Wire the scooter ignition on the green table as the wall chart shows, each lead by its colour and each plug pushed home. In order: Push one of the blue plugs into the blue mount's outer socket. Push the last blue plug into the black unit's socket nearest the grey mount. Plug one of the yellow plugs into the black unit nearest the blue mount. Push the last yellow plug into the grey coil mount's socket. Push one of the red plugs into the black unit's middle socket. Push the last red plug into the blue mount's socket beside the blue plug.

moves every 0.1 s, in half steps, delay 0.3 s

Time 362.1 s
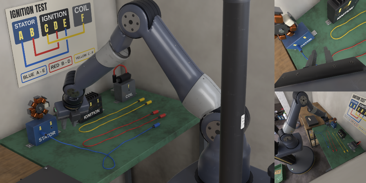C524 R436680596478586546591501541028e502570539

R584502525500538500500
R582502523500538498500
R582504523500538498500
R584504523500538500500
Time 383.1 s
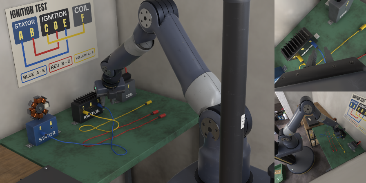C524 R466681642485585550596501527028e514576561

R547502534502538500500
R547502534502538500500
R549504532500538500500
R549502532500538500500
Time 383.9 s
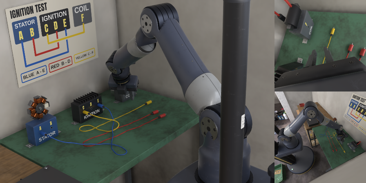C524 R486683657515585551595502470028e515583569

R544512526502538500500
R542516525502536498500
R539518521500534498500
R530516514500528500500
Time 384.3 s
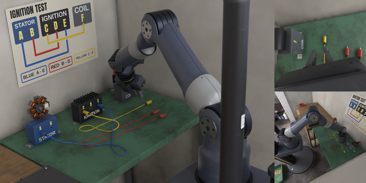C524 R496685663529584545583502444028e515589575

R521512509500520500500
R511508505500510500500
hold
hold
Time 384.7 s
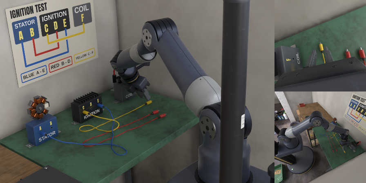C524 R502688666538584538570501429028e515595579

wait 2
R504510501
R509522505
R509526505500500498500
R506520503
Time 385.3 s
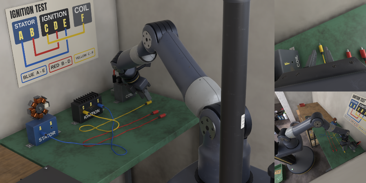C524 R503689667539584537568501427028e515597580

R504512501
hold
hold
R500498498502498500472
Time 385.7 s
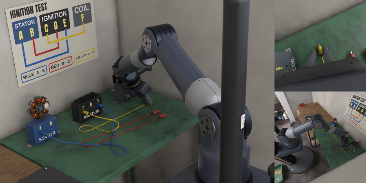C524 R505695668539584537568500427028e515601582

hold
R500498498500500500500
R502498500
hold
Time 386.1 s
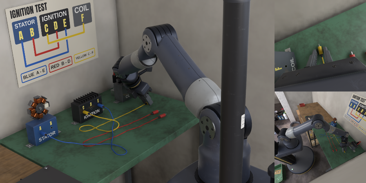C524 R504695668539584538569501427015e515601582

hold
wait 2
R500486500500494500500
R498472502500486500500
R497464505500476500500
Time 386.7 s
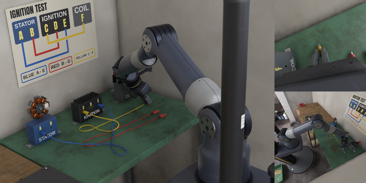C524 R505695668539584538569501427011e515601582

R495466505500468500500
R493468505500464500500
R493476505500462500500
R493482507500462500500
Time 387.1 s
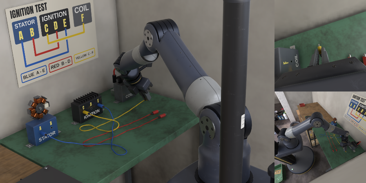C524 R504689669534584543578500437011e516596580

R493486505502462502500
R493490505502462502500
R493492505500462500500
R493494505500462500500
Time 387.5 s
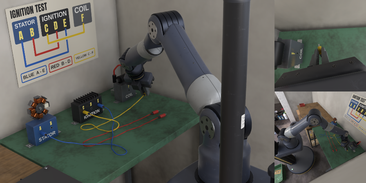C524 R502685671521584550592500461011e520589578

R492494503500462500500
R494494503500464500500
R494496501500464500500
R492496503502462500500
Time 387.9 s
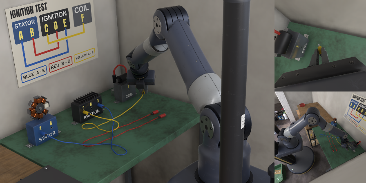C524 R500684672505584554599501489011e524585577

R492496503502462500500
R490498503500462500500
R492498503500462500500
R490500503500460500500
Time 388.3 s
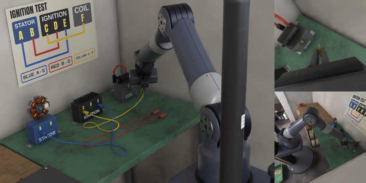C524 R498683673488584554598500521011e528584577

R488500502500460500500
R488500504500462500500
R487500506502462500500
R485502506502462500500
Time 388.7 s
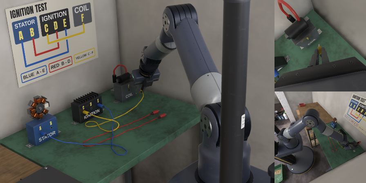C524 R496683674475584549590500545011e531585579

R483504508502464500500
R481504511500474500500
R483506510500484500500
R491504505500490500500
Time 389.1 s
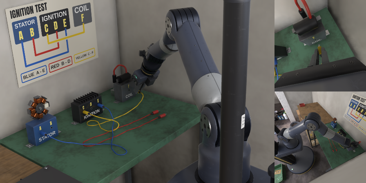C524 R493684675463584540574500568011e533588582

hold
hold
hold
R498498502
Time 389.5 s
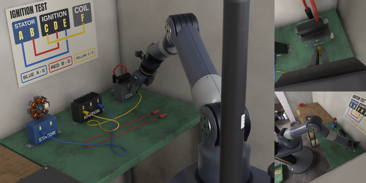C524 R490686677459584535565500576011e533594585

R497498505
R495498505
R493498505
R491498505
R493498507502502500500
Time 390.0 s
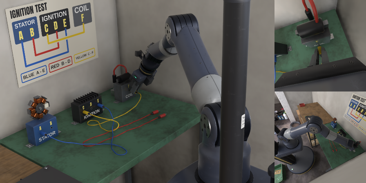C524 R489686678459584536565500576011e533595586

R491498507
R489498510
R487498510
R485498512
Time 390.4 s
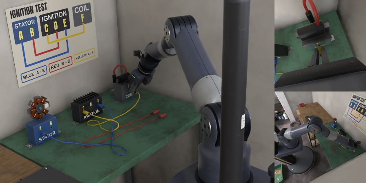C524 R488686679459584536566500575011e532596586

R485498512
R484498514
R500498500502500502500
hold
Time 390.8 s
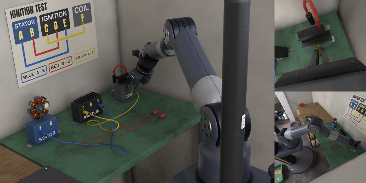C524 R487685680460584535566500575011e531597587

hold
hold
hold
hold
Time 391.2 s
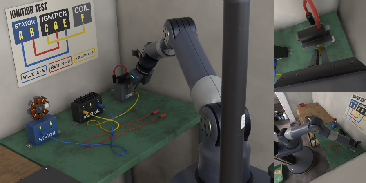C524 R487686680459584535566500576011e531597587

R500498498500500500500
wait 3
R502498498500500500517
R502498500502500502500
hold
hold
R500498498
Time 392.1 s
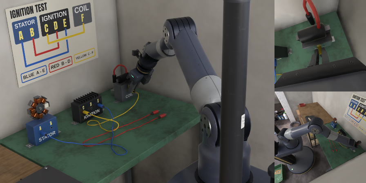C524 R487686680459584535566500575016e531597587

hold
R503494495500502500500
R513486488500510500500
R519480479500518500500
R521478475500526500500
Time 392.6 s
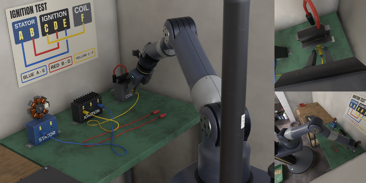C524 R487685680459584536566500575028e532596586

R521484473498532500500
R521490473498536500500
R520494471500538500500
R518496471500538500500
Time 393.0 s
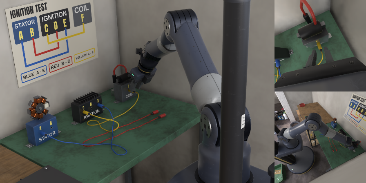C524 R490682676465584542577500564028e532590583

R517496474498538500500
R517498474498538500500
R517500474498538500500
R517500474498538500500
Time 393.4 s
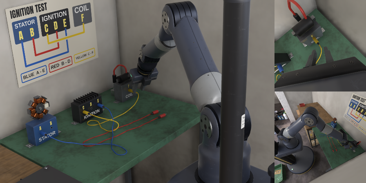C524 R495681669479584550593501537028e530581576

R517502474498538500500
R517502474498538500500
R516502472498538500500
R516504472500538500500
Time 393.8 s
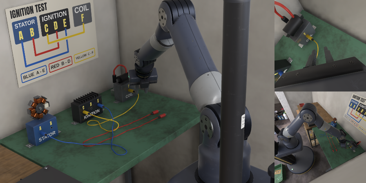C524 R498681664494585553599501510028e527578572

R516504472500538500500
R514504472498538500500
R514504472498538500500
R514506472498538502500
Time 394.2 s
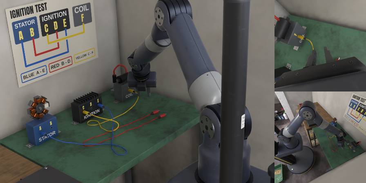C524 R501682658509585552598501482028e524577569

R516506472498538502500
R516506472498538500500
R514508472498536500500
R512510472498536500500
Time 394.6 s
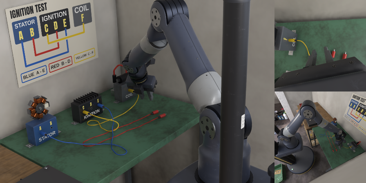C524 R504683653521586547591501458028e522577568

R514514472500538500500
R512516472500536500500
R511514476498530500500
R510514483498524500500
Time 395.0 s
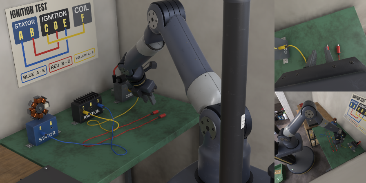C524 R507685647533586539576501435028e520579568

R507510489500516502500
hold
hold
hold
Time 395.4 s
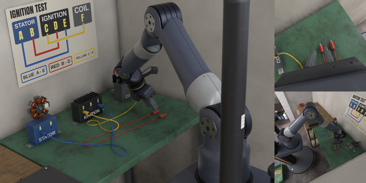C524 R509689643540586531560501420028e518581570

R506512501498498498500
R509524505498496498500
R509528505
R506522503
R504512501
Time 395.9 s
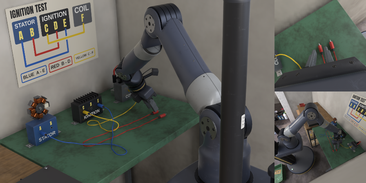C524 R510692643540586530560500420028e517583571

hold
hold
R502498498500498500472
hold
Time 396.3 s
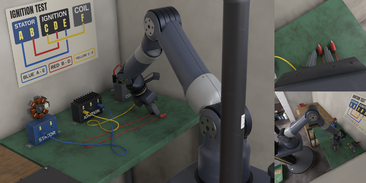C524 R511695644540586531561500420028e517585573

hold
hold
hold
hold
hold
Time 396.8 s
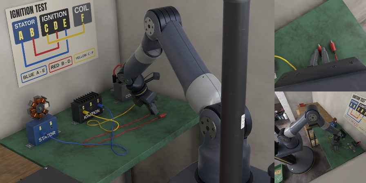C524 R511695643540586531561500421011e517585573

hold
R496486499500494500500
R488472498500486500500
R479462497502476500500
R471460496502468500500
R467466494500464500500
R465474493500464500500
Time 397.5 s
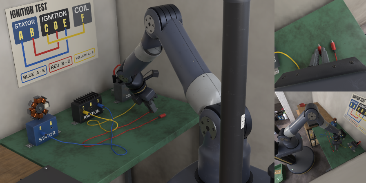C524 R509691643538586534567500426011e518583571

R463480493500464502500
R460484491500464502500
R462488491500464500500
R462490491500464500500
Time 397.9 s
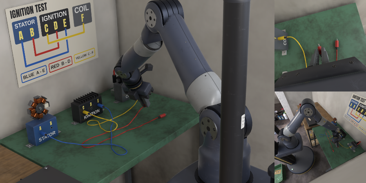C524 R500684642526586544586500449011e518576564

R460492491500464500500
R460494489500462500500
R460494489500462500500
R462492489500464500500
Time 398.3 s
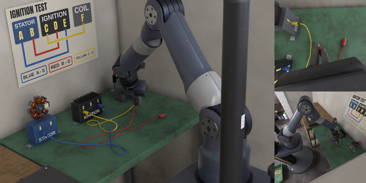C524 R492683641515586548596500471011e518574562

R460494489500464502500
R460496487500462502500
R460496487500462500500
R460494489500464500500
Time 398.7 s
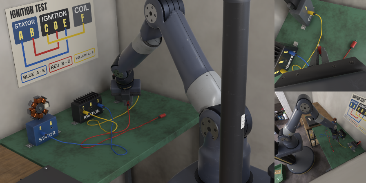C524 R482681638499586551600500502011e518572559

R460494489500464500500
R460496487500462500500
R458496488500462500500
R460498489500462500500
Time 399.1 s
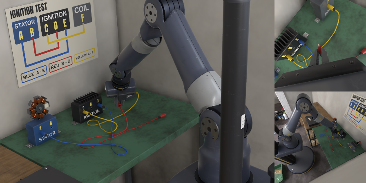C524 R474681636487586549597500526011e518571558

R458502492500462500500
R457504494500464502500
R455510496500464502500
R458514502502466500500
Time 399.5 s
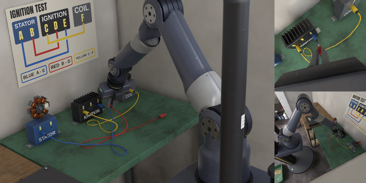C524 R465681634474586543585500552011e517572559

R466518505502476500500
R475518507500484500500
R487510506
hold
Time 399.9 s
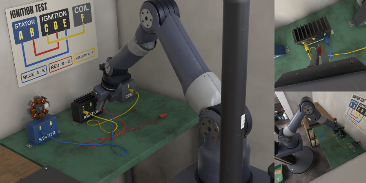C524 R455684634464586535570500572011e515576562

hold
hold
hold
R500498500500498500500
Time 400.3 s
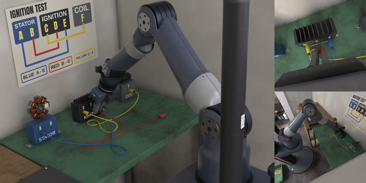C524 R453686635462586533566500575011e513579564

R496498503
R495498507
R493498507
R493498505
R493500507
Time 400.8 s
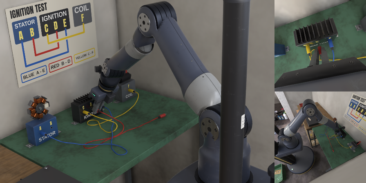C524 R452686636462586533565500576011e513580565

R491500509
R489500510
R487500512
R486500514
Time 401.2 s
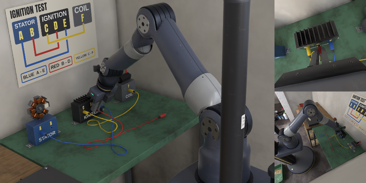C524 R451686637462587533565500576011e512581565

R487500512
R500500500
R500500500502500502500
hold
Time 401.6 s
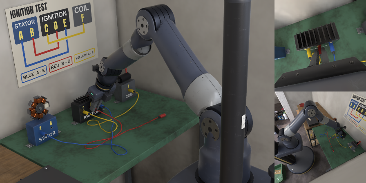C524 R450686638463587532565500576011e511582566

hold
hold
hold
R502498500
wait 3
R502498500500500500517
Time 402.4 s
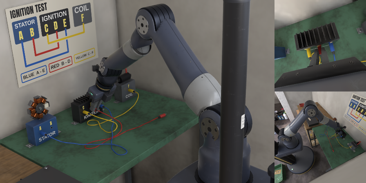C524 R450686638462587532565500576011e511581566

hold
R500500500
hold
R503494495502502502500
R511478492502504502500
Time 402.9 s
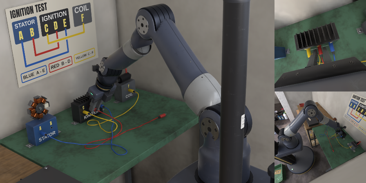C524 R450686638462587532565500576025e511581566

R519464489500510500500
R535460489498520500500
R547462490500530500500
R554472493500536500500
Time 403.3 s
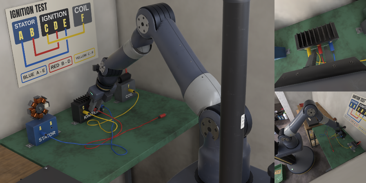C524 R450684637462586534566500575028e512580564

R552484497500538500500
R552492499500538500500
R552498499500538500500
R551500501500538500500
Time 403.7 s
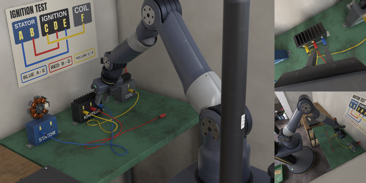C524 R461676635471586541582500557028e517571558

R551502501498538500500
R551502501500538502500
R551502501500538500500
R550502499500538500500
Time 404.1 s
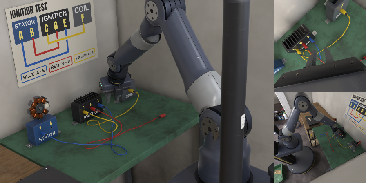C524 R471676635484586548595500532028e519569556

R550502499500538500500
R550504499500538500500
R550504499500538500500
R550504497500538500500
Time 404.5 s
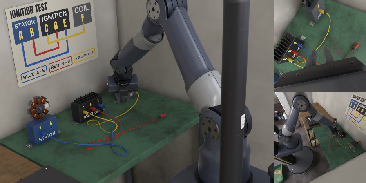C524 R482677635497586551600501504028e520568555

R550502497500538500500
R550504497500538500500
R550506497498538500500
R548510498498538500500
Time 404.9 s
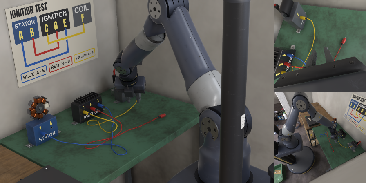C524 R493677635512586549597501476028e521568556

R548514498500538500500
R546518498500538500500
R544520496500536500500
R542528494500534500500
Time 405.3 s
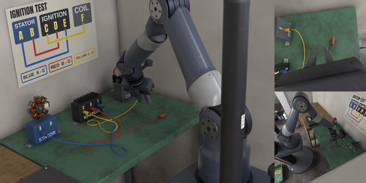C524 R503679635525587543586501449028e522569559

R538534495500532500500
R528530496500526500500
R518522498500518500500
hold
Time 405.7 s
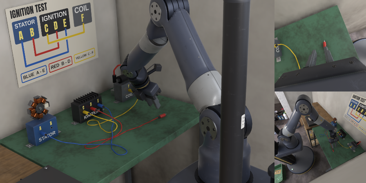C524 R513685634535587535570501428028e522573564

R504502497
hold
hold
R505512503
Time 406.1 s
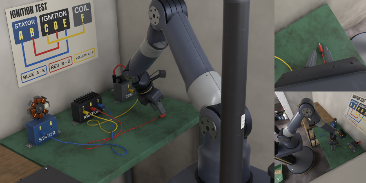C524 R516689634539587531561501421028e521575566

R507524505500500498500
R507526505
R505520503
R504512501
